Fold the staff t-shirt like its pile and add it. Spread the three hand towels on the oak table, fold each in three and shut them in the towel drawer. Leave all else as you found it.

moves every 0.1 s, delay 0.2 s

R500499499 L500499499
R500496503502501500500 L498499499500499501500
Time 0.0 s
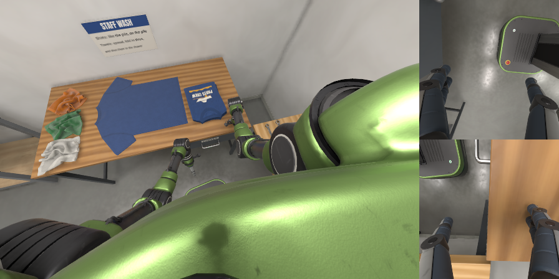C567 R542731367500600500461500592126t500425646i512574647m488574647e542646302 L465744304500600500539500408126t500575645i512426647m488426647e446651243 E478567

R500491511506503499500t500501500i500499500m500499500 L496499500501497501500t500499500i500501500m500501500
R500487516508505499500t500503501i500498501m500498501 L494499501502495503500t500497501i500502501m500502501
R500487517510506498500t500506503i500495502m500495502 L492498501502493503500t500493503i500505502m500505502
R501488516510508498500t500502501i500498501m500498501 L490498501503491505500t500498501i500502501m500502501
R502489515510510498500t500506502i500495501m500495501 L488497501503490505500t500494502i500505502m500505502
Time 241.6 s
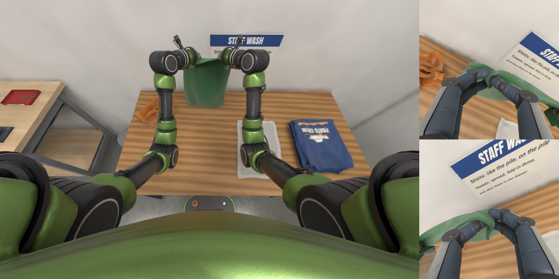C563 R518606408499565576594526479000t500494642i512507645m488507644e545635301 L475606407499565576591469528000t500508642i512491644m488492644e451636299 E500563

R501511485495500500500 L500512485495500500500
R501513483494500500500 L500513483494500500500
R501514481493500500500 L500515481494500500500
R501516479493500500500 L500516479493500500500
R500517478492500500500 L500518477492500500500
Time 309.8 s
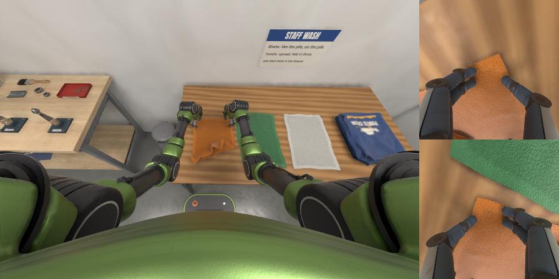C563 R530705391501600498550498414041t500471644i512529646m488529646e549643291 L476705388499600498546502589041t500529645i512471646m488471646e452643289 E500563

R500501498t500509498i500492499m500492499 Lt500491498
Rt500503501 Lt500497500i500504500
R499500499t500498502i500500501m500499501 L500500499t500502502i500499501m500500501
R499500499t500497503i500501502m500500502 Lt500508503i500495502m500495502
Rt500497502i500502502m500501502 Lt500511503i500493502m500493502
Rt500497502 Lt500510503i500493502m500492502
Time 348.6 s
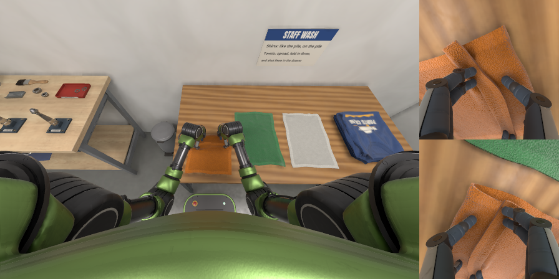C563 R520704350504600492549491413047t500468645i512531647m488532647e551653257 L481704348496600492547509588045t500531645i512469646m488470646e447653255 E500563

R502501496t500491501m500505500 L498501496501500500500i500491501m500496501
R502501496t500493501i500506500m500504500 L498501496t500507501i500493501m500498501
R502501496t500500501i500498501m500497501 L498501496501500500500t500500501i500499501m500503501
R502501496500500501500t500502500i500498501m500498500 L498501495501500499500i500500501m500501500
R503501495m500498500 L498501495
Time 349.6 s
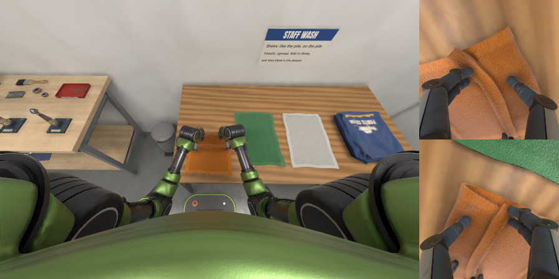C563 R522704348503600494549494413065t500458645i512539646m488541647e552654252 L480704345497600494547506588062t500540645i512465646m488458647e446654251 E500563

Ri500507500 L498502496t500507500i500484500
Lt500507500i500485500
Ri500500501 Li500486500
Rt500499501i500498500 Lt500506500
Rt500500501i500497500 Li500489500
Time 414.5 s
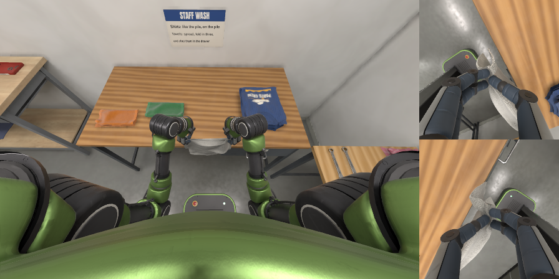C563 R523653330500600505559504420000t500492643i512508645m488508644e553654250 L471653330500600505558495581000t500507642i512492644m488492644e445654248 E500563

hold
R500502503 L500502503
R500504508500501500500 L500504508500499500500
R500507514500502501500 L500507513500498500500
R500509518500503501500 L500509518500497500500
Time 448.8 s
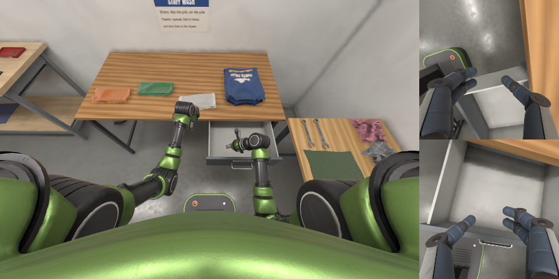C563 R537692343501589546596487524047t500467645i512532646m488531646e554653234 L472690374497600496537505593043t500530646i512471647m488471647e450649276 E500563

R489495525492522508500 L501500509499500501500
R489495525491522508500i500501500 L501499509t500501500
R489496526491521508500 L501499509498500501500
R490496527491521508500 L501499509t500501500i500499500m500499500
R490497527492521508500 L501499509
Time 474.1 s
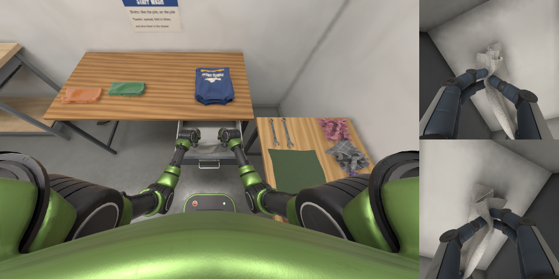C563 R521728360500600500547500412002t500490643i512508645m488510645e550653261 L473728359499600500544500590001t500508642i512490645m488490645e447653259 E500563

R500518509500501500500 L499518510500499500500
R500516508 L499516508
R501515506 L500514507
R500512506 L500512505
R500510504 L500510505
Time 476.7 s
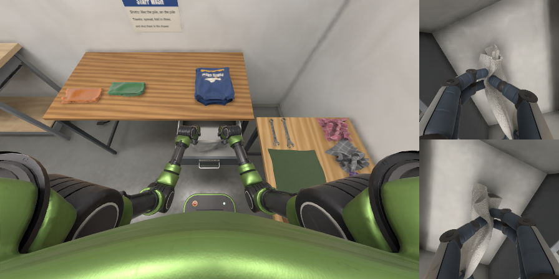C563 R521719361500600500546500411002t500490643i512508645m488510645e550653262 L474719360500600500543500590001t500508642i512490645m488489645e447653261 E500563

R500462488 L500462488
R501462487 L500462487500502500500
R501464485500498500500 L500464485
R501465483 L500465483500502500500
R500466480500497500500 L500467479500503500500
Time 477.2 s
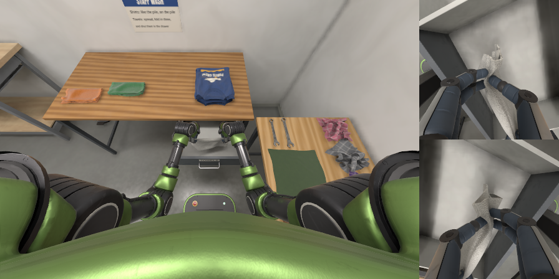C563 R521704357500600501548501412002t500490643i512508645m488510645e551653258 L474703356500600501545500589001t500508642i512490645m488490645e446653256 E500563

R500467476500497500500 L500467476500503500500
R500469472501496500500 L500468472501503500500
R500471469501496500500 L500471469501503500500
R501476467501496500500 L500476467501504500500
R501480466500496500500 L500481466500504500500
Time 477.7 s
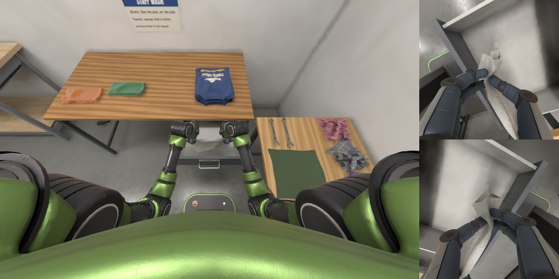C563 R521690347500600501552501414002t500490643i512508645m488510645e553654251 L474690347500600502548499588001t500508642i512490645m488490645e445654250 E500563

R501486464500496500500 L500486464500504500500
R500490463501496500500 L500490463500504500500
R500494460501496500500 L500493461501504500500
R501495459501496500500 L500495459501504500500
R501497459500496500500 L500497459501504500500
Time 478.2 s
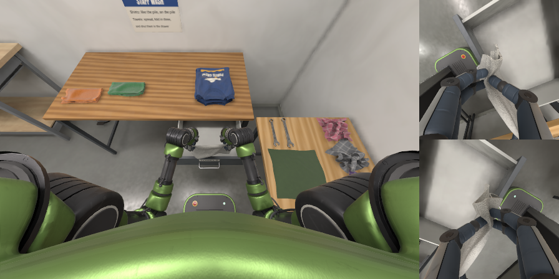C563 R522683333500600503556502418002t500490643i512508645m488510645e556654240 L474683332500600503553498585001t500508642i512490645m488490645e442654238 E500563

R501499459500496500500 L500499459501504500500
R501505459500497500500 L500505459500504500500
R501511461500497500500 L500512461
R500520472 L500521471499502500500
R500528485499499500500 L500528485498501500500
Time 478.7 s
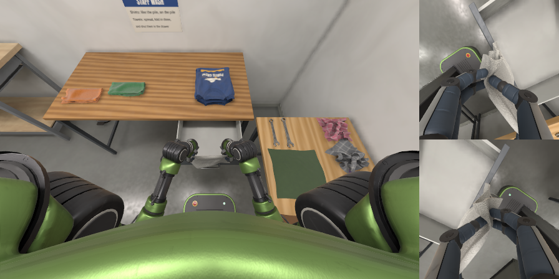C563 R522683317500600504561503421002t500490643i512508645m488510645e563651225 L475683316500600504558497582001t500508642i512490645m488490645e435651223 E500563

R500532501497500500500 L500531501497500500500
R500532512495501500500 L499532512495499500500
R500529523494501500500 L499529523494499500500
R500525530493501500500 L500525530493499500500
R500521534492502500500 L499521535492498500500
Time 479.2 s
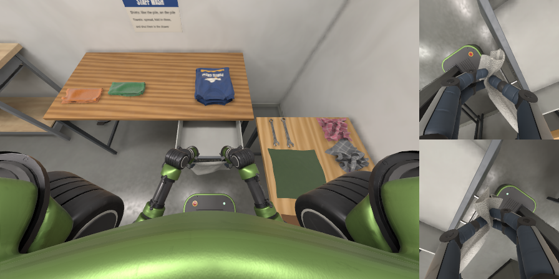C563 R522695314500600500561500421002t500490643i512508645m488510645e565649220 L474695313500600500558500582001t500508642i512490645m488490645e433649219 E500563

R500519536491502500500 L500519536491498500500
R500517536491503500500 L499517536491497500500
R500517536490503500500i500486493 L499517536491497500500
R500518535490503499500 L499518535491497500500
R500520533491503499500 L499520534491497501500
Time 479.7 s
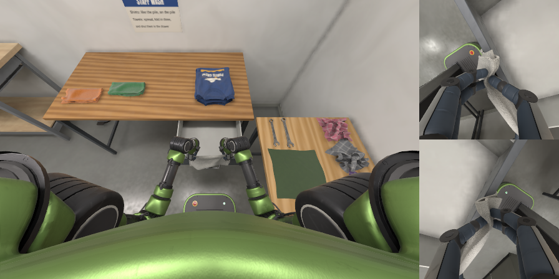C563 R522704328500599488559490420002t500490643i512509645m488510645e557653236 L474704327500599487555511583001t500507642i512490645m488490645e441653234 E500563

R500521530491503499500 L500522530491497501500
R500523526492503499500 L500523526492497501500
R500524521493502500500 L500524521493498500500
R500525516495502500500 L499525516495498500500t500483491
R500526512496501500500t500519490 L499526512496499500500
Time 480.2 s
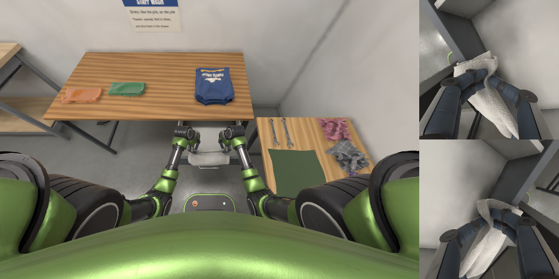C563 R521713340501596474555478419002t500491643i512509645m488510645e552653255 L474713339500597474552522583000t500507642i512490645m488489645e446654253 E500563

R500526509497501499500 L499526508496499501500
R500524507498501499500 L500524507
R500522506 L500523505498499500500
R500520504499501500500 L500521504500499500500
R500519503 L500519503500499500500
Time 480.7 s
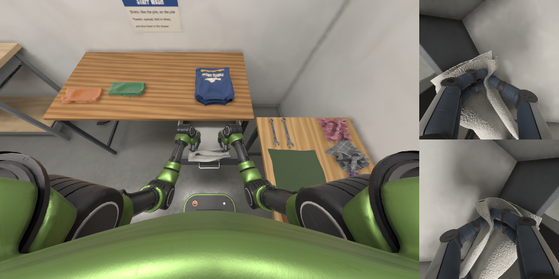C563 R521724345501595468553473420002t500491643i512509645m488510645e550652265 L474724344500595468550528582000t500507642i512490645m488489645e448652263 E500563

R501517501500501500500 L500516502
R501515501 L500514501500499500500
R500512501 L500512501
R500510501500501500500 L499510501
L499507500
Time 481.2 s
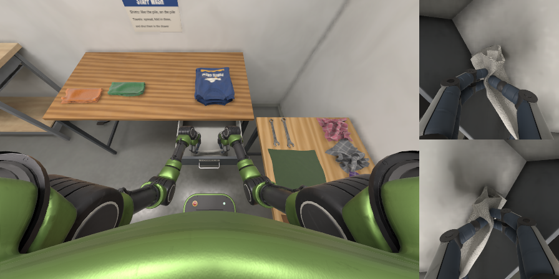C563 R521731346501595467552472420002t500491643i512509645m488510645e549651268 L474731345500594467549528582000t500507642i512490645m488489645e448651267 E500563

hold
hold
hold
R500501501501500500500 L500501501501499501500
R500504505502501500500 L500503505502499501500
R500506509503501499500 L500506510503498501500
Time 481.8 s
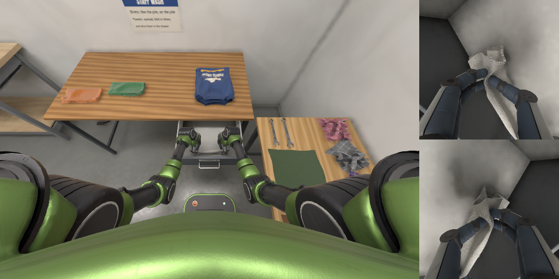C563 R521734347500594467552472419001t500491643i512509645m488510645e549651270 L474734346501595467549528583000t500507642i512490645m488489645e448651268 E500563

R500508513504502499500 L500507513504498500500
R500509516504502499500 L500509515504498500500
R500509518505502500500 L499509518505498500500
R500509519505502500500 L499509519505498501500
R500508520505502500500 L499509519505498501500
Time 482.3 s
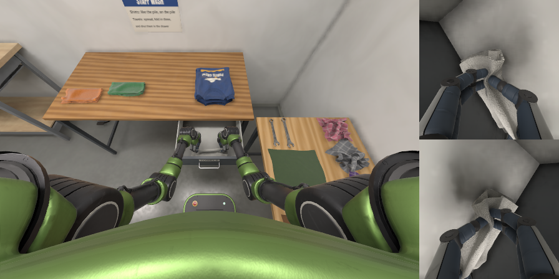C563 R521737352501596471550475417001t500491643i512508645m488510645e548650273 L474737351500596472546525585000t500507642i512490645m488489645e449650271 E500563

R500508520505502499500 L500508520505498501500
R500507520506502499500 L500507520505498500500
R500507519505502500500 L500506520505498500500
R500505518505502500500 L499506518505498500500
R500504515504501500500 L500504515
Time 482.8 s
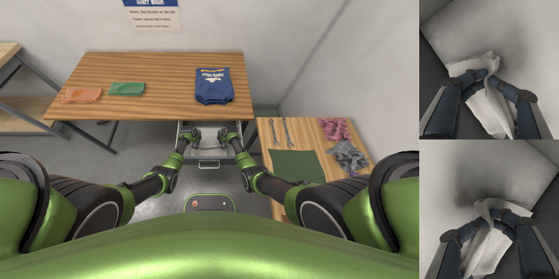C563 R521741360501598478547480414001t500491643i512508645m488510645e547648279 L474740359500598478544520588000t500507642i512490645m488489645e450648277 E500563

R500502511503501500500 L500503511503499501500
R501501507 L500501507
hold
R501499501501500500500 L500499500501500500500
R500499499
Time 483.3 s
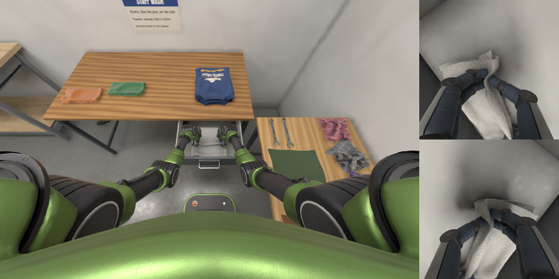C563 R521742365500598482546484413001t500491643i512508644m488510645e546645284 L473742365500598482542516589001t500507642i512490645m488489645e451646283 E500563

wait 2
Rt500518491i500487494m500485493 Lt500484492i500514494m500514494
Rt500516492i500488495m500486494 Li500513494
Rt500515493i500490496m500488495 Lt500486494i500512495m500512495
Rt500507498i500496499m500494498 Lt500494498i500506498m500507498
R500499500t500496501i500505501m500503500 Lt500506502i500497501m500498501
R499499501t500493502i500507501m500506501 L500500500t500510503i500494501m500495501
R499499502t500489502i500510501m500509501 L501500502t500513502i500491501m500492500
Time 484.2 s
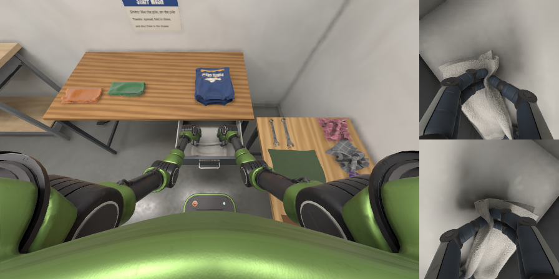C563 R521742366500598483546484412002t500490643i512509645m488510645e546645284 L473742365500599483542516589001t500507643i512490645m488489646e451646283 E500563

R498499503t500491502 L501499503t500511502m500493500
R498499503t500493501i500506501m500506501 L502499503i500494500m500494500
R498499502t500497500i500503500m500503500 L502499503t500502500
R498499502t500496500i500504500m500504500 L502499502t500503499i500495500m500496500
R498499502 L502499502
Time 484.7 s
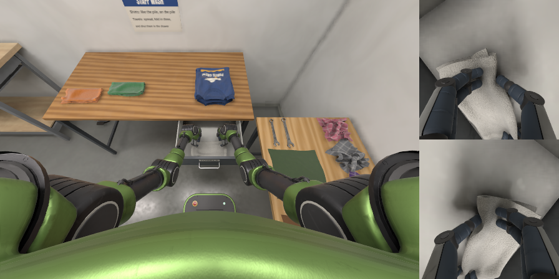C563 R520742367500598483546484412024t500479646i512520647m488520647e545645286 L474742366500599483542516589025t500522646i512481646m488480646e451645284 E500563

R499498505 L501498504t500502500
R499496509 L501496509i500499500
R500491511501500500500i500502500m500502500 L500490511t500501500i500499500m500498500
R500484510502500500500 L500483511502500500500t500501500
R500475508503500500500t500498500i500503500m500503500 L500475508503500500500t500502500i500498500m500497500
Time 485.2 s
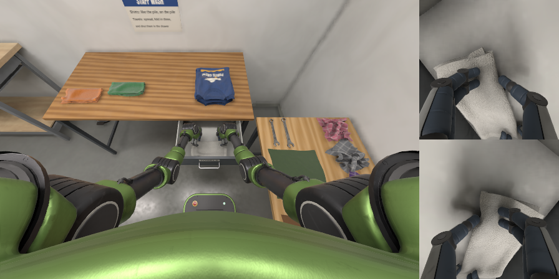C563 R520742369500598483546484413032t500475646i512524647m488523647e545643289 L474742368500598483542516589032t500525645i512476646m488477646e452644287 E500563

R500466505503500500500i500502500 L500466504503500500500t500502500i500498500m500498500
R500459502503500500500t500497500i500502500m500503500 L500459502503500500500t500503500i500497500m500498500
R500456501 L500456501
R500455500t500497500i500502500m500502500 L500455500t500503500i500497500m500497500
R500455500i500502500 L500454500501500500500m500498500
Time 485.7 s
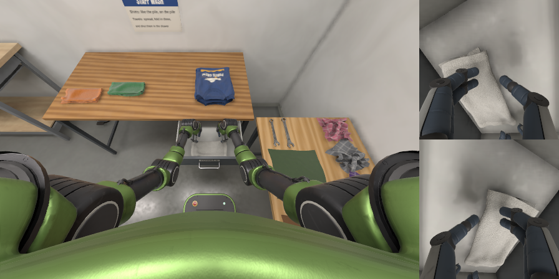C563 R520732373500599486546488412037t500473646i512527647m488527647e545645285 L474732372500599486542513590037t500528645i512474647m488474647e451645283 E500563

R500455499501500500500t500497500i500503500m500502500 L500454500t500502500i500498500m500497500
R500455499 L500455499
R500457500i500503500m500503500 L500457500t500502500i500498500m500498500
R500459501500500499500i500502500 L500459501500500501500
R500461507500501498500t500498500i500502500m500502500 L501461507500499502500t500502500i500498500m500498500
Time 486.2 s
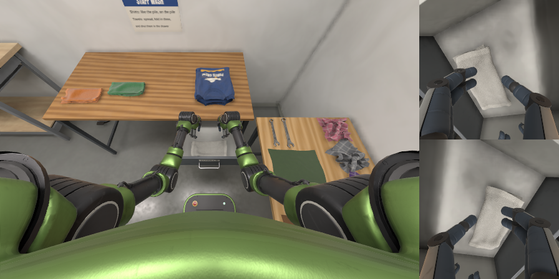C563 R520713373500599488546489412044t500469646i512530647m488529647e547647280 L474713372500599488542511590043t500531645i512471647m488470647e450648278 E500563

R499463514500502497500 L501464515500499503500
R499467520499503496500m500501500 L501467521500498504500t500502500i500498500m500498500
R499472523499502496500i500501500 L500472524t500501500
R499477522499502497500m500501500 L500477523499499503500t500501500
R499481519500501497500 L500482519499499503500
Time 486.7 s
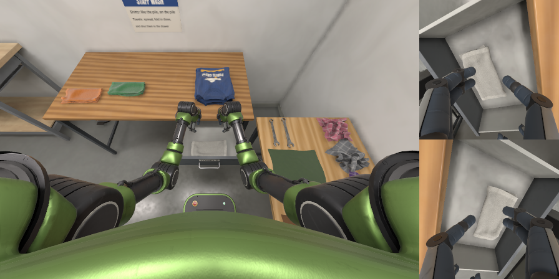C563 R520697377502599488544488411048t500467646i512532647m488532647e545646284 L474697376497599488541512590048t500533645i512468647m488468647e451646282 E500563

R500487513500501498500 L500487513
hold
hold
R500498500
hold
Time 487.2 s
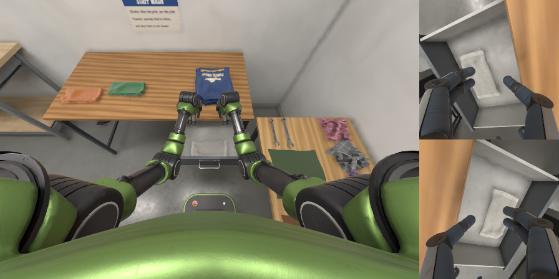C563 R519690384506599487542486410049t500467646i512532647m488532647e543642291 L474690383494599487539514591049t500534645i512467647m488467647e453642290 E500563

hold
hold
hold
B501502500
L500499499 B503505500
B506510500
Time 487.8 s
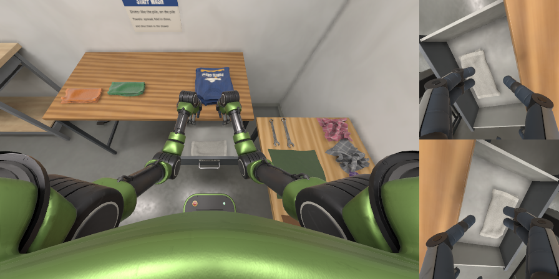C563 R519690384506599487542486410049t500467646i512532647m488532647e543641292 L474690384494599487539514591049t500534645i512467647m488467647e453641290 E500563

B509515500
R498500500 B512520499
B515525499
B517529500
B520534500
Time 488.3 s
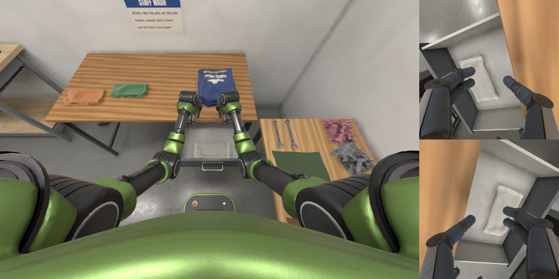C563 R519690385506599487542486410049t500467646i512532647m488532647e544641292 L474690384494599487539514591049t500534645i512467647m488467647e454641290 E500563

B522538499
B525542499
B527546499
B529550499
B530553499
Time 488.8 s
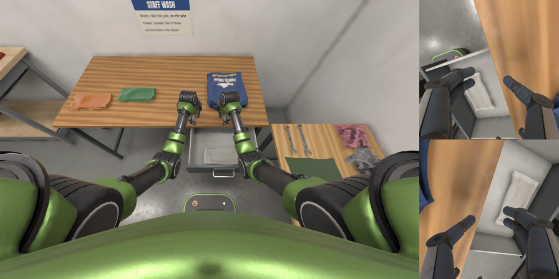C563 R519690385506599487542486410049t500467646i512532647m488532647e545641291 L474690384494599487539514591049t500534645i512467647m488467647e455641289 E500563

B532555499
B534557499
B535560499
B536562499
B537563499
